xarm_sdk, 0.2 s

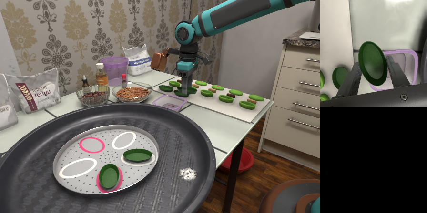R 663 -90 96, 0 -1 -100, -5 100 -1, 46. Camera 343 678 449, 45 -76 -46, -87 -50 -2
arm.set_servo_cartesian([662.5, -90.0, 96.2, -179.6, 0.1, -177.0])
arm.set_gripper_position(352)

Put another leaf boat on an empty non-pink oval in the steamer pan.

arm.set_servo_cartesian([678.7, -24.1, 96.0, -180.1, 0.2, -169.1])
arm.set_gripper_position(338)
